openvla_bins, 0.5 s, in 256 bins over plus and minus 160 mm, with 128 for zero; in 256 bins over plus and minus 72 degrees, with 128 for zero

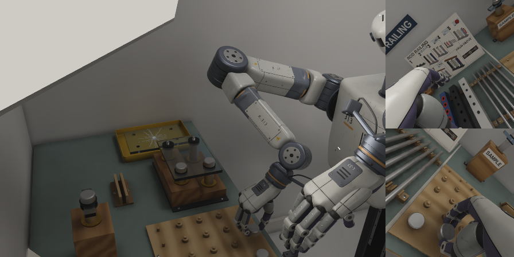R 161 262 1023, -1 87 50, -94 16 -30, 26, tips 15 27 124, 24 68 125, 7 68 125, -10 40 61, -21 40 55. L 206 165 637, 0 86 50, 96 -14 26, 96, tips 15 12 123, 21 -106 124, 4 -106 125, -13 -107 122, -28 -104 102. Base. Camera 1596, 0 -87 -50

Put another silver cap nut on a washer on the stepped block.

100 47 125 128 104 114 30 128 129 128 128 128 128 128 128 128 128 128 127 128 128 126 128 128 128 128 128 128 255 128 128 128 128 128 128 128 128 128 128 128 128 128 128 128 128 128 128
